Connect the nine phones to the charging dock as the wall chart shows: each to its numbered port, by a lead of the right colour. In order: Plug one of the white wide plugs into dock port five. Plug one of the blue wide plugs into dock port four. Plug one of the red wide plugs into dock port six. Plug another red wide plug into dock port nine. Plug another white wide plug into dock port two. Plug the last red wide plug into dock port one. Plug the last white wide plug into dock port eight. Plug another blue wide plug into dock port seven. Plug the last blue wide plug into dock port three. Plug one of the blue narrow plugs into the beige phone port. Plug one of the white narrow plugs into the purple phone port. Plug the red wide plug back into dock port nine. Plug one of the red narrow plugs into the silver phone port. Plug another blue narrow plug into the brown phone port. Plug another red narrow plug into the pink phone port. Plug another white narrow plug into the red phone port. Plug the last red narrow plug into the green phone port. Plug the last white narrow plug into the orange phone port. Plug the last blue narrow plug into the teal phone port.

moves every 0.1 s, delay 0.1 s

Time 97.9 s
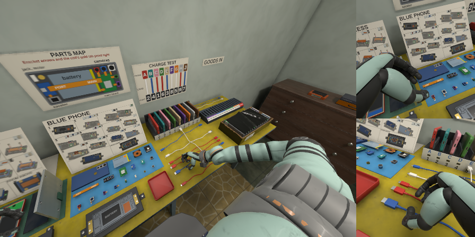C541 R518657335451582469446499584014t514521591i514557592m505536562e610581309 L397611268547582533557500418024t513479605i518443606m504443605e399595163 E467538

hold
R491500503501500500500t500498500i500503500
R480501506502499501500t499492500i499508500
R473502507503499502500t499488502i499514502
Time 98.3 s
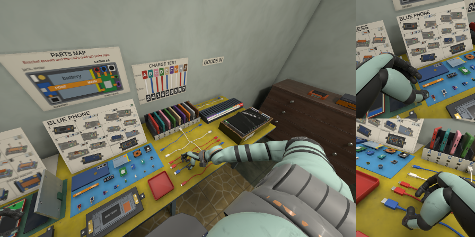C541 R516657336451582470446499584014t514520590i514558592m505536562e609583310 L396611268547582533557500418024t513479605i518443606m504443605e399595164 E467538

R471502509504499503500t499484508i499514507
R474504508504499502500i499512507
R480506505503499501500
R490507502t500497502
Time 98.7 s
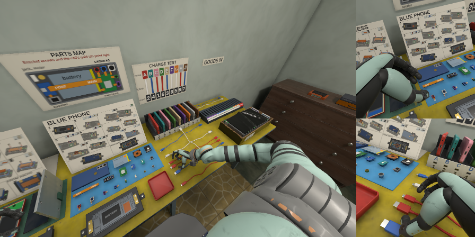C541 R504659340449582473444493583037t513505597i513574598m505536562e602591312 L396611268547582533557500418024t513479605i518443606m504443605e399595164 E467538

R497507500
R501504498
R504500496
R504498495
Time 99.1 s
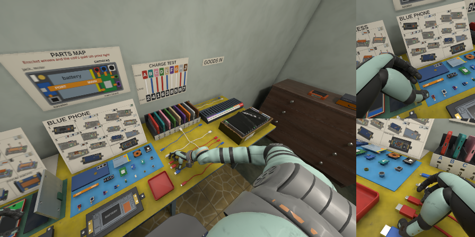C541 R502662340449582473444492582042t513502599i512577599m505536562e599595312 L396611268547582533557500418024t513479605i518443606m504443605e399595164 E467538

R504499495
R503499495
R503498495
R502495497
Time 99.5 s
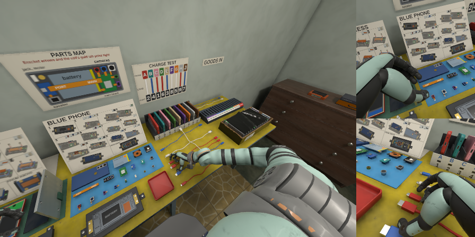C541 R503662339449582473444492582041t513503599i512577599m505536562e600595311 L396611268547582533557500418024t513479605i518443606m504443605e399595164 E467538

R501492499
R501493499500500501500
hold
hold
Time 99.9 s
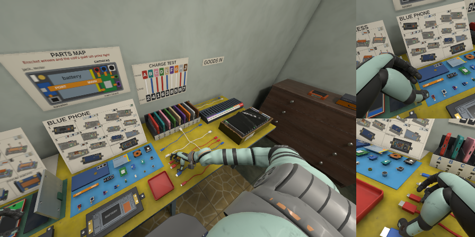C541 R503660338449582473444492582042t513502599i512577599m505536562e602594310 L396611268547582533557500418024t513479605i518443606m504443605e399595164 E467538

hold
R507492498499497499500t500505494i501494494
R515486496498494498500t500510492i501489492
R524490495497493497500t500511492i501489493
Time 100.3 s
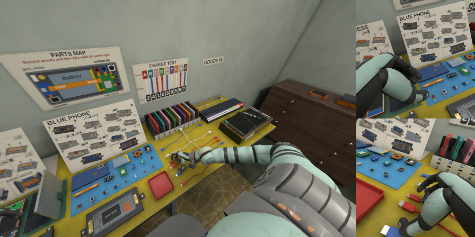C541 R506658337450582471441493581037t513505596i513573597m505536562e603592311 L396611268547582533557500418024t513479605i518443606m504443605e399595164 E467538

R530496494496492497500t501509496i501490497
R527498495497493498500t500506498i500494499
R520498496498495498500i500495500
R511498497t500502500i500496500
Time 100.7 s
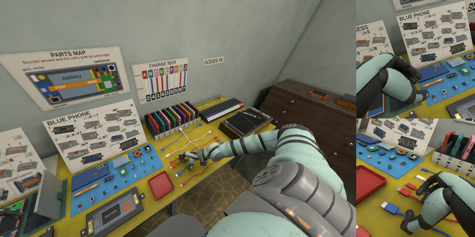C541 R517657335457582463434499575021t513516591i514561592m505536562e605575318 L396611268547582533557500418024t513479605i518443606m504443605e399595164 E467538

hold
Rt500502500
Rt501504500i500499500
R499500498t500502499i500497499
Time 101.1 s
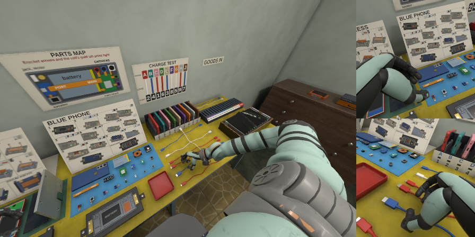C541 R518656334458582462432500574017t513518591i514558592m505536562e605572320 L396611268547582533557500418024t513479605i518443606m504443605e399595164 E467538

R493505492500502500500t500501500i500499500
R487510486499503500500t500502499i500497499
R485513484499504500500t501501500i500501500
R486514486500504500500
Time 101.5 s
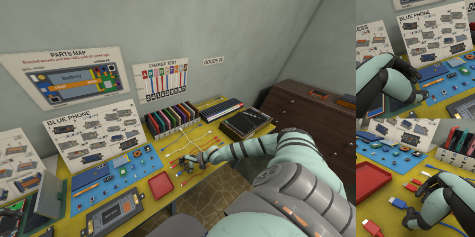C541 R514660331457582462435501576013t514521590i514556591m505536562e605578316 L396611268547582533557500418024t513479605i518443606m504443605e399595164 E467538

R492513491t500500501
R496510495
R499505498
hold
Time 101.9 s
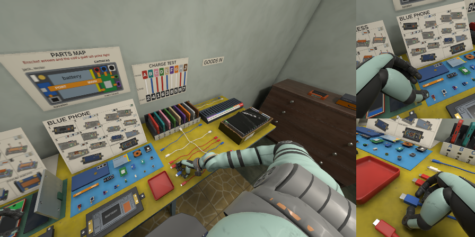C541 R511666327456582463437501578013t514521591i514557591m505536562e604589311 L396611268547582533557500418024t513479605i518443606m504443605e399595164 E467538

hold
Rt500503500i500498500
Rt500505500i500495501
hold
Ri501495500
Rt500502500i501495500
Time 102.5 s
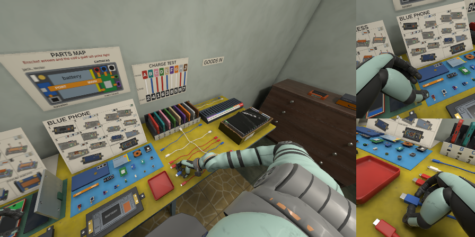C541 R511666327456582463437501578008t515525591i515554592m505536562e604589311 L396611268547582533557500418024t513479605i518443606m504443605e399595164 E467538

Ri501495500
Rt500500499i500497499
Rt500508496i501491495m500500498
Rt502515492i503486491m500500497
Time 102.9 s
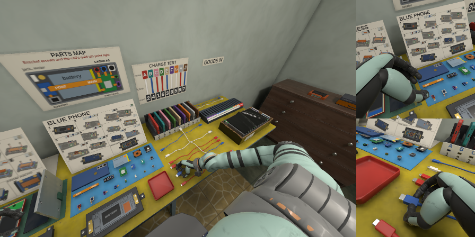C541 R511666327456582463437501578006t515525591i515551592m505536562e604589311 L396611268547582533557500418024t513479605i518443606m504443605e399595164 E467538

hold
Rt502514494i503487493m500500497
R501496500t501513494i503488493m500500497
R501491500i503487493
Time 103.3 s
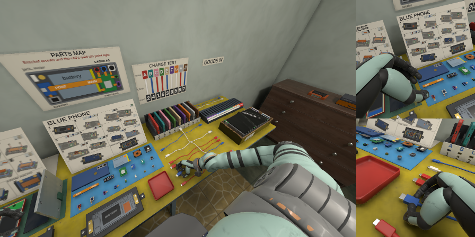C541 R511666327456582463437501578005t515526590i515550592m505537558e605589311 L396611268547582533557500418024t513479605i518443606m504443605e399595164 E467538

R501486501t500509495i501490495m500500497
R503483502t500507497i499492496
R505481503m500500498
R506482504m500500498
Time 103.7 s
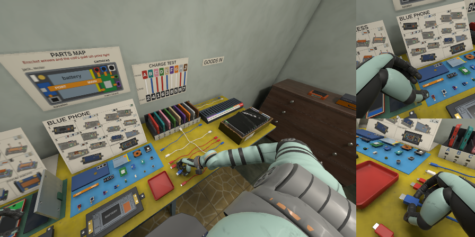C541 R512661328456582463437501578005t515526590i515550592m505537555e606586312 L396611268547582533557500418024t513479605i518443606m504443605e399595164 E467538

R504489503
R502495500500500501500
R501498499m500501499
hold
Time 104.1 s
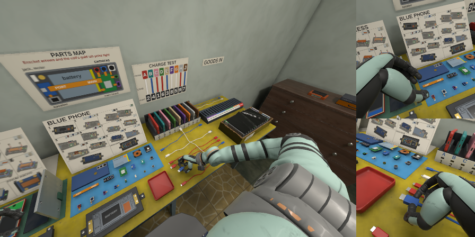C541 R513656329456582463437500578005t515526590i515550592m505537554e607581313 L396611268547582533557500418024t513479605i518443606m504443605e399595164 E467538

hold
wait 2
R500493507500505500500e502500497
R500487515500511500500e505504491
R501489519500515501500e506512485
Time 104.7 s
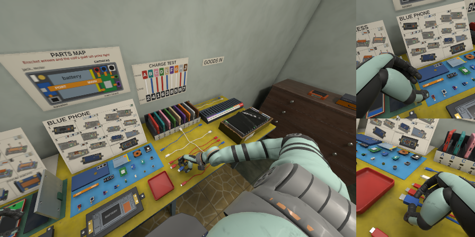C541 R513655332453582466441500581005t515526590i515550592m505538553e608582311 L396611268547582533557500418024t513479605i518443606m504443605e399595164 E467538

R501493522500517501500t501509496i502491495e504520482
R501496524501518501500t501511495i502489494
R501499524501518501500t502513494i503487493
R501500524501518501500t502514492i503486491
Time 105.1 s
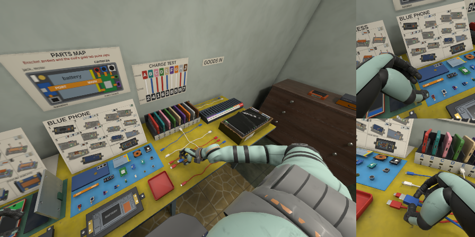C541 R513652341446581477460500592005t515526590i515550592m505538553e609588305 L396611268547582533557500418024t513479605i518443606m504443605e399595164 E467538

R500501523500518501500t502516491i504484490
R500502523500518500500t502518490i504483488
R500502523501518500500
R500502523501518501500
